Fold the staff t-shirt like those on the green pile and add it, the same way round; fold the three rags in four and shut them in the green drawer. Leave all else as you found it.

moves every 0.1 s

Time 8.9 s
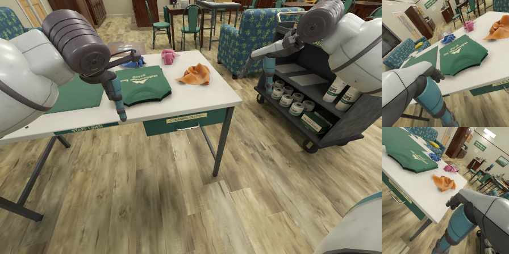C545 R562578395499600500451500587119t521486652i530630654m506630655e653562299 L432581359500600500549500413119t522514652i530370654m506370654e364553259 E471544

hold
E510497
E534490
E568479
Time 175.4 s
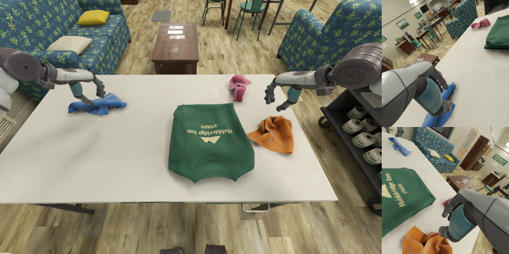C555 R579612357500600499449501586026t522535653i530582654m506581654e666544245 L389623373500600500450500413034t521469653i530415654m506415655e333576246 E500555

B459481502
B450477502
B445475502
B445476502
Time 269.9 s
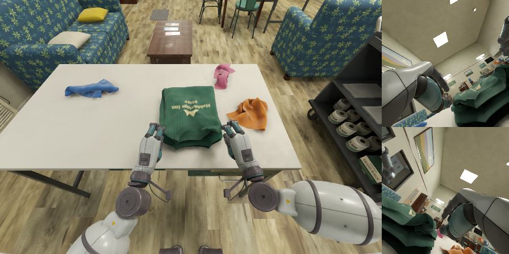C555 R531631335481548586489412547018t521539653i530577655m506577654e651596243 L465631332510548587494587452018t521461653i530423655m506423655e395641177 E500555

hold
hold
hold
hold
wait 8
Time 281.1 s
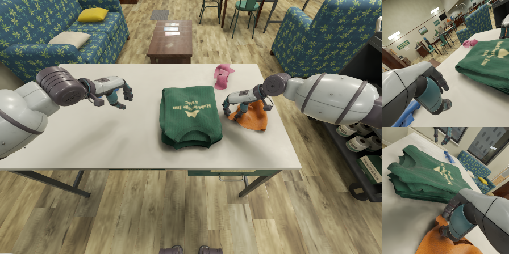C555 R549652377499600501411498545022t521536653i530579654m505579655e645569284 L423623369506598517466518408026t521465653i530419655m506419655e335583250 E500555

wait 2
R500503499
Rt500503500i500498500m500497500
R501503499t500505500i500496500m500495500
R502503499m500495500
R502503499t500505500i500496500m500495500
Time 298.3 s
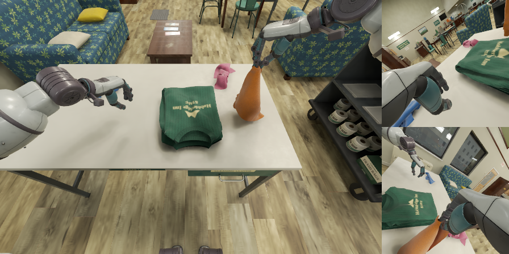C555 R558581382484598512418480553000t521548654i531564655m506561653e655546273 L423623369506598517466518408026t521465653i530419655m506419655e335583250 E500555

R491468502502517504500e503488495
R491466503502517503500
R489466502503517503500
R486464501505516504500
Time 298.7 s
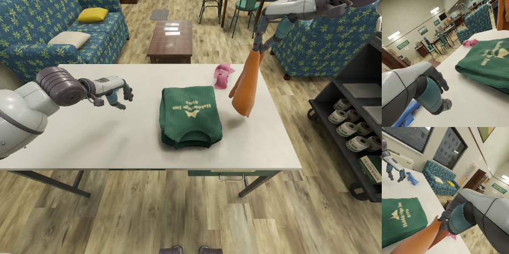C555 R554566383484597519435475572000t521548654i531564655m506561653e656541272 L423623369506598516466518408026t521465653i530419655m506419655e335583250 E500555

R484464500507515505500
R480464499508515505500
R476463499508515504500e494491512
R472463500508515504500e490490519
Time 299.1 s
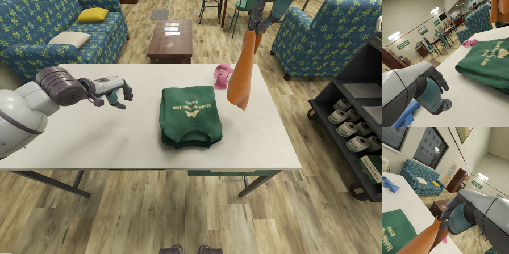C555 R545551384483593533454463581000t521548654i531564655m506561653e654538275 L423623369506598516466518408026t521465653i530419655m506419655e335583250 E500555

R470463500508514504500e486490524
R472467500507513503500e484490526
R476471500506511503500
R481480500505508502500
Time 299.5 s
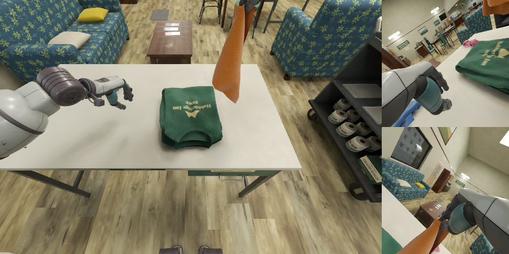C555 R534536384486588545472453584000t521548654i531564655m506561653e648534285 L423623369506598516466518408026t521465653i530419655m506419655e336583250 E500555

R487486500504505502500
R494492500502503501500
hold
R500500500
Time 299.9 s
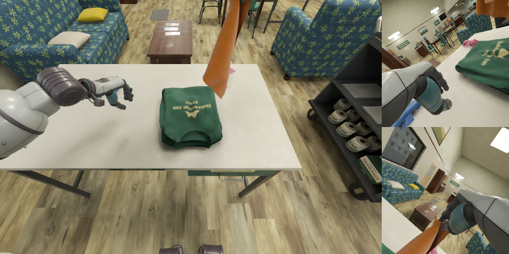C555 R530532384487586548477450583000t521548654i531564655m506561653e645533289 L423623369506598516466518408026t521465653i530419655m506419655e335583250 E500555

hold
hold
hold
hold
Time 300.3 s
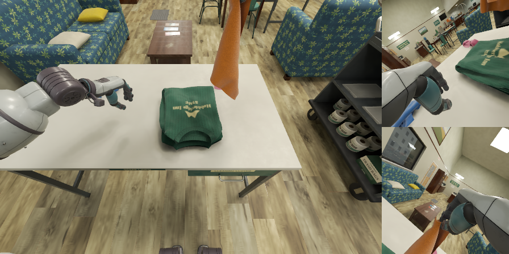C555 R530532384487586548477450583000t521548654i531564655m506561653e645533289 L423623369506598516466518408026t521465653i530419655m506419655e335583250 E500555

B500501500
B501504500
B503508500
B505512500
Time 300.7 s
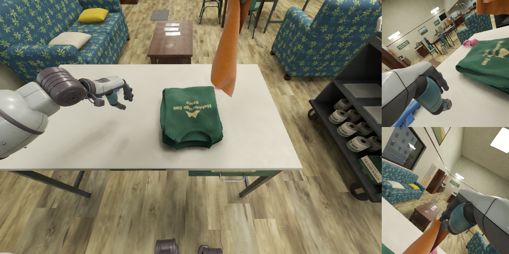C555 R530532384487586548477450583000t521548654i531564655m506561653e645533289 L423623369506598517466518408026t521465653i530419655m506419655e335583250 E500555

B506517500
B507521500
B509524501
B510526501
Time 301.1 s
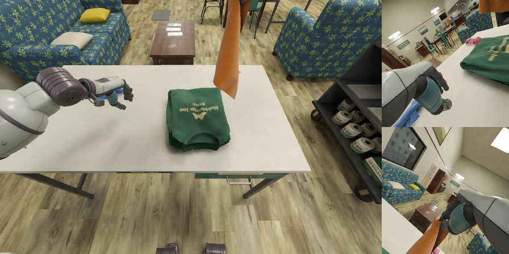C555 R530532384487586548477450583000t521548654i531564655m506561653e645533289 L423623369506598517466518408026t521465653i530419655m506419655e335583250 E500555

B511529500
B512532500
B512535500
B513536501
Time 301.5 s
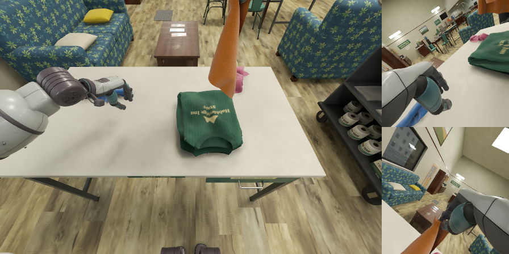C555 R530532384487586548477450583000t521548654i531564655m506561653e645533289 L423623369506598516466518408026t521465653i530419655m506419655e335583250 E500555

B514537501
B514538501
B514539500
B514539500
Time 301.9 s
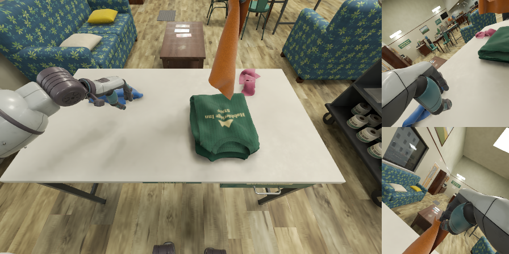C555 R530532384487587548477450583000t521548654i531564655m506561653e645533289 L423623369506598516466518408026t521465653i530419655m506419655e335583250 E500555

B514539501
B513538501
B513536500
B513534500
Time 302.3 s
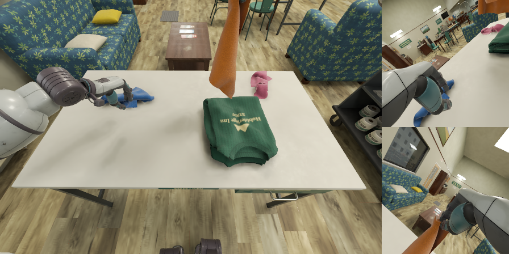C555 R530532384487587548477450583000t521548654i531564655m506561653e644533290 L423623369506598516466518408026t521465653i530419655m506419655e334583251 E500555

B512532501
B511529501
B509526500
B508524500
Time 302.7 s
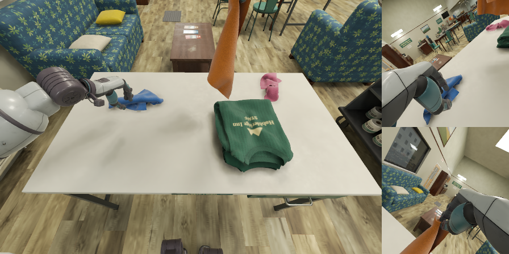C555 R530532384487587548477450584000t521548654i531564655m506561653e646533289 L423624369506598516466518408026t521465653i530419655m506419655e336583250 E500555

B507520500
B506516500
B505512500
B503509500
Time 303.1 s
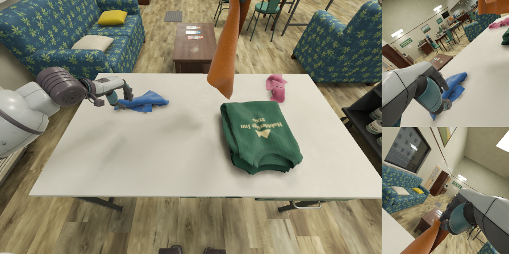C555 R530532384487587548477450584000t521548654i531564655m506561653e646533289 L423623369506598516466518408026t521465653i530419655m506419655e336583250 E500555

hold
hold
hold
hold
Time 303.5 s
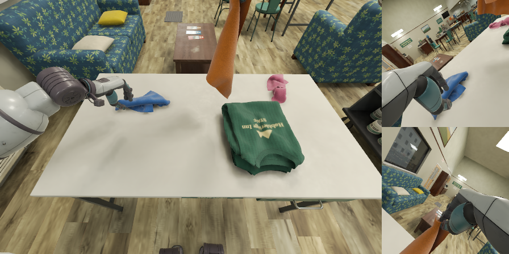C555 R530532384487587548477450583000t521548654i531564655m506561653e645533289 L423623369506598517466518408026t521465653i530419655m506419655e335583250 E500555

hold
hold
hold
hold
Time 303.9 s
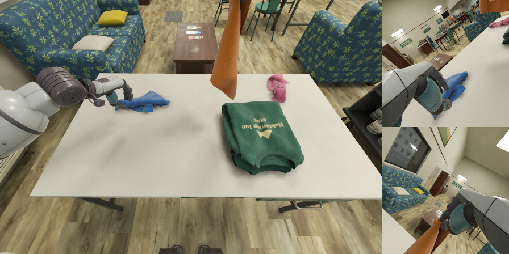C555 R530532384487587548477450583000t521548654i531564655m506561653e646533289 L423623369506598516466518408026t521465653i530419655m506419655e336583250 E500555

hold
hold
hold
hold
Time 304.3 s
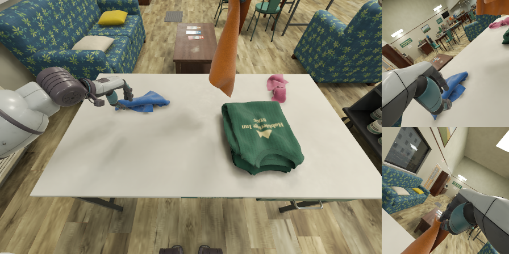C555 R530532384487587548477450583000t521548654i531564655m506561653e645533289 L423623369506598516466518408026t521465653i530419655m506419655e335583250 E500555

hold
hold
hold
hold
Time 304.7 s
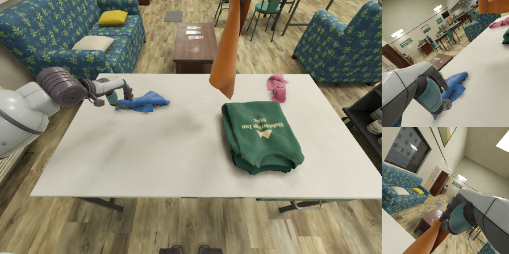C555 R530532384487587548477450583000t521548654i531564655m506561653e645533289 L423623369506598516466518408026t521465653i530419655m506419655e335583250 E500555

R494504498
R487509497
R480515495499500500500
R475517494
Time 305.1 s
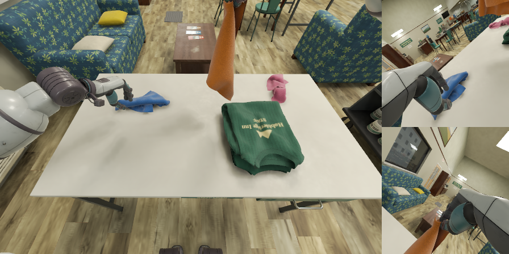C555 R526536383487587548477450584000t521548654i531564655m506561653e643534292 L423623369506598516466518408026t521465653i530419655m506419655e335583250 E500555

R473519493498501499500
R473518493e485503519
R476517494e486501516
R480515495499500500500
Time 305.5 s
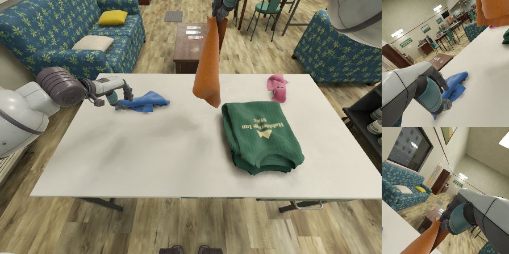C555 R515544380488588547478452585000t521548654i531564655m506561653e637536300 L423623369506598516466518407026t521465653i530419655m506419655e336583250 E500555

R485510496
R490507497499500500500
R495504498
hold
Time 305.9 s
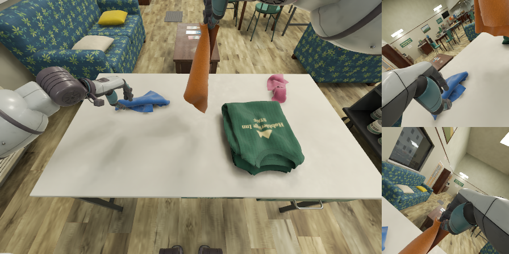C555 R510547379488588545478453585000t521548654i531564655m506561653e633537303 L423623369506598516466518408026t521465653i530419655m506419655e335583250 E500555

R500500500
hold
hold
hold
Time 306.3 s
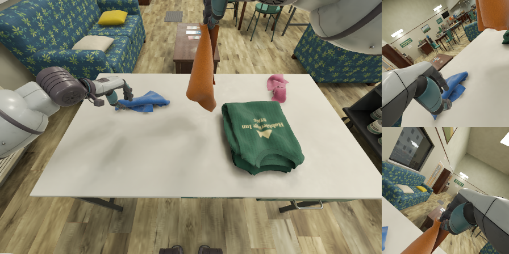C555 R510547379488588545478453585000t521548654i531564655m506561653e633537303 L423623369506598516466518408026t521465653i530419655m506419655e335583250 E500555

hold
hold
hold
hold
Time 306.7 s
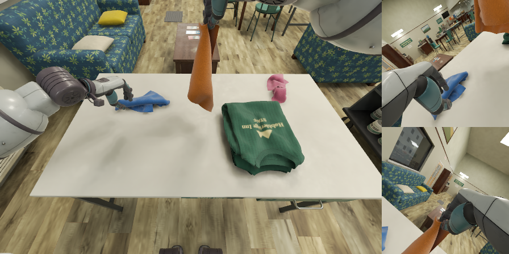C555 R510547379488588545478453585000t521548654i531564655m506561653e633537303 L423623369506598516466518408026t521465653i530419655m506419655e335583250 E500555

hold
hold
R500500500500496499500 L504498500500501500500t500501500i500499500m500499500
R501500500499492499500 L509495500501502499500t500505500i500495500m500495500
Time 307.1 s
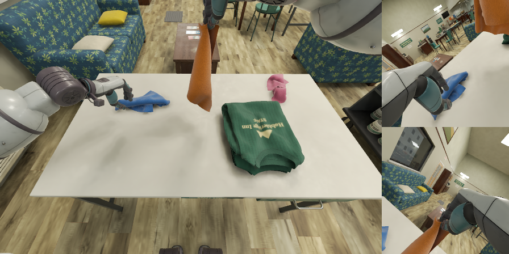C555 R510547379487588545475453585000t521548654i531564655m506561653e634537303 L424623369506598516466518408026t521465653i530419655m506419655e336583250 E500555

R502500501499488499500 L514493500502503499500
R502501501499485499500 L517491500502504499500
R502500500499484499500 L519491500502505499500
R501500501498484499500 L519491500502505499500
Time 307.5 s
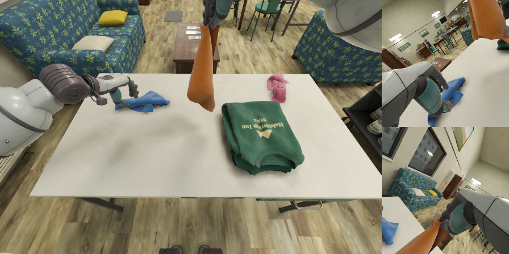C555 R510547379481589541458455579000t521549654i531563655m506561653e639538298 L430619369509598519461521410036t521470653i530414655m506414655e337585253 E500555

R500499501498483499500e509496489 L518491500502504499500
R501499501499483499500 L518491501501504499500
R501499500499483499500 L519491501501505499500
R502502501498483499500 L519492500502505499500
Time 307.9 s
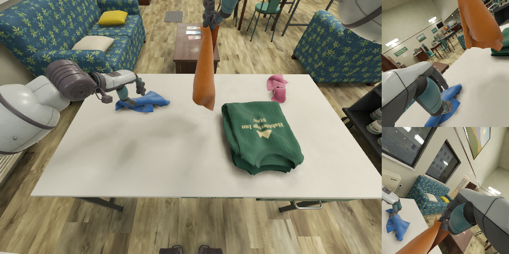C555 R510548379474591533439458567000t521549654i531563655m506561653e642537294 L439616370511597520455523414036t521470653i530414655m506414655e340588257 E500555

R502500502498484499500 L518491500502504498500
R501500502498484499500 L518491500502504498500
R500500501498483499500 L518491500502505499500
R500500501499483499500 L518491500502505499500
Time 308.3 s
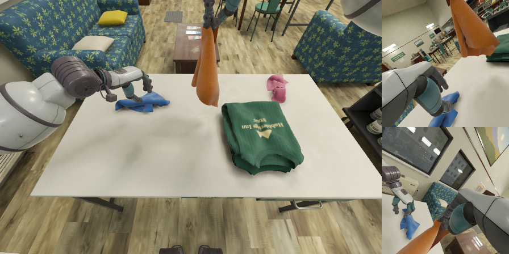C555 R510548379469592524423461551000t521549654i531563655m506561653e641538295 L446612370514596523450527418036t521470653i530414655m506414655e343590261 E500555

R501499502499484499500e493503508 L518491501502504499500
R501500502498484499500 L518490501502504499500
R500500501498483498500 L518491500502505498500
R499501502499483498500 L518492500502505498500
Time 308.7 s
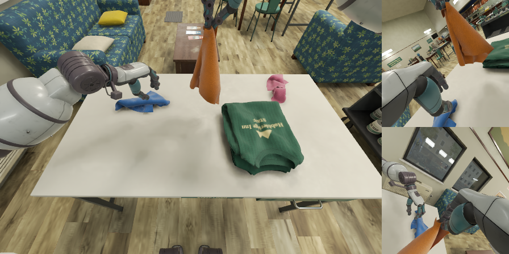C555 R510548379466593516414462534000t520549654i531563655m506562653e638541299 L454608370517596524446530421036t521470653i530414655m506414655e346593265 E500555

R499500502499484498500 L517491501502504499500
R500500502498484499500 L518491500502504499500
R500499501498485499500 L517492500501504499500
R500500501499487499500 L514493500501504499500
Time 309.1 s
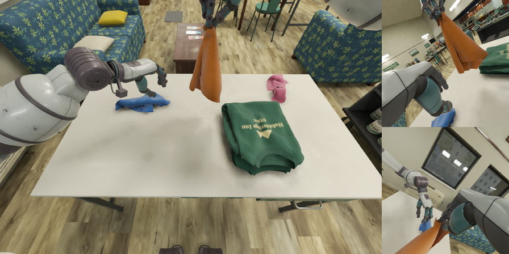C555 R510548379465593505407464510000t520549654i531563655m506562653e632544305 L462604370520595525441533426036t521470653i530414655m506414655e349594270 E500555

R500500501499491498500e490499510 L510494500501503499500
R500500501499494499500 L507496500
hold
R500500499500499500500
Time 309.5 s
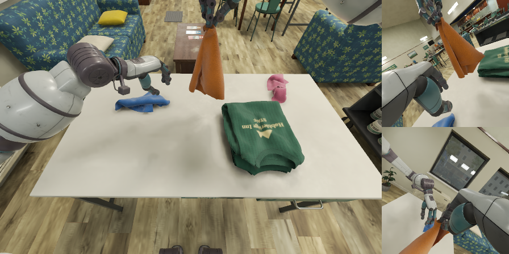C555 R510547379465594500406465501000t520549654i531563655m506562653e628544308 L466602370522594526439534428036t521470653i530414655m506414655e351595272 E500555

hold
hold
L500500500
hold
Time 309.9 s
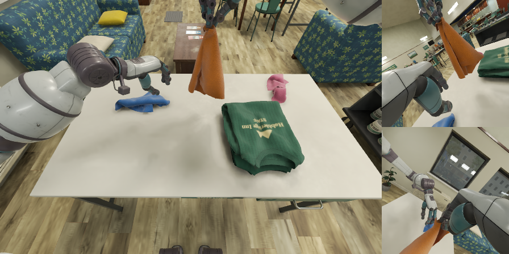C555 R510547379466594500406466501000t520549654i531563655m506562653e628544308 L465602370522594526439534428036t521470653i530414655m506414655e351595272 E500555

hold
hold
hold
hold
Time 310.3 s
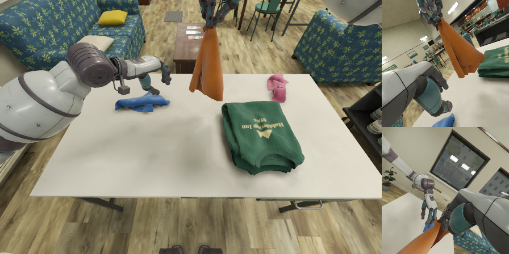C555 R510547379466594500406466501000t520549654i531563655m506562653e628544308 L466602370522594526439534428036t521470653i530414655m506414655e351595272 E500555

hold
hold
hold
hold
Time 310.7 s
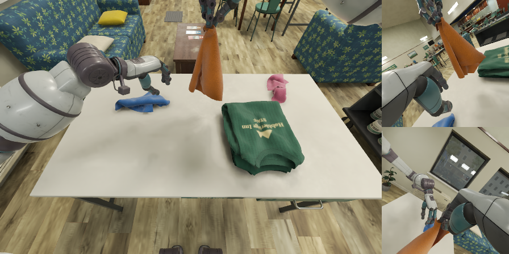C555 R510547379466594500406466501000t520549654i531563655m506562653e628544308 L466602370522594526439534428036t521470653i530414655m506414655e351595272 E500555

hold
hold
hold
hold
hold
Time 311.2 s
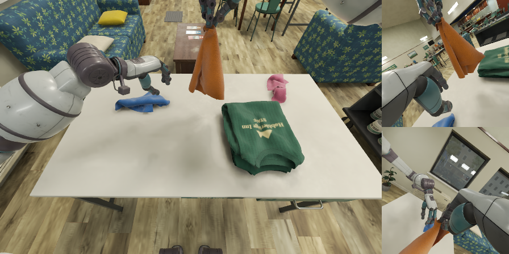C555 R510547379466594500406466501000t520549654i531563655m506562653e628544308 L466602370522594526439534428036t521470653i530414655m506414655e351595272 E500555

R492500497500503499500 L489500500
R482500493500507499500 L477500499499498501500e485485487
R471501488500510498500 L464500498498497502500
R464502485500513498500e499485501 L456501498497496502500
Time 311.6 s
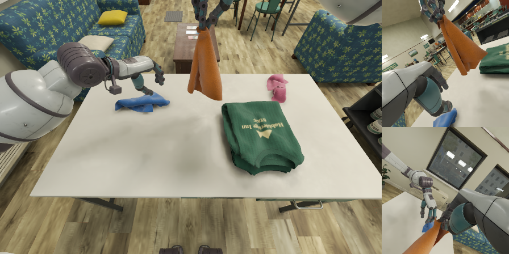C555 R503548377468595503406468509000t520549654i531563655m506562653e628542308 L457602370520595525441532426036t521470653i530414655m506414655e345590267 E500555

R461504484500515498500e497481503 L452502498496496502500
R461505485500516498500e494480505 L453502498496496502500
R460508485499516499500e491479507 L453502498496495503500
R459508484500516499500e486477510 L453503498496495503500
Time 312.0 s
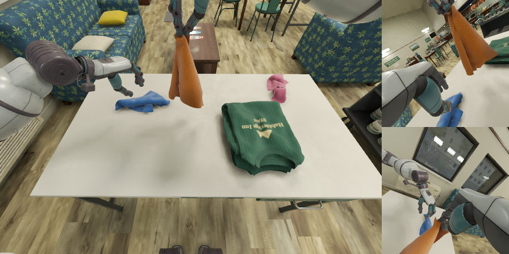C555 R487550371472596509410471531000t520549654i531563655m506562653e625534311 L436603369515597521445526421036t521470653i530414655m506414655e336579257 E500555

R459511483500517498500 L454504497496495503500
R458511483500517498500 L455503497496495503500
R458513484500516498500 L456504497496496503500
R458515485500515498500 L457505497496496502500
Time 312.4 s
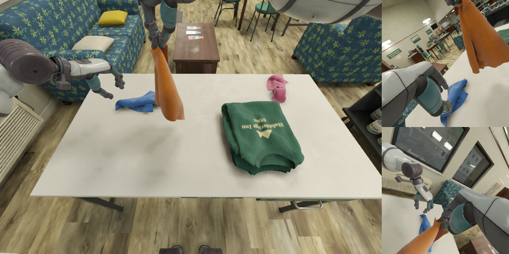C555 R469556364478597514419474552000t520549654i531563655m506562653e615526318 L417605368510598516449519416036t521470653i530414655m506414655e330568247 E500555

R458518486499512498500e461493523 L458506496497496502500
R459521486499510498500e457498523 L459507496497496502500
R461524486499510498500e457504522 L463507496497496502500
R465529486499510499500e459508519 L467509495497496502500
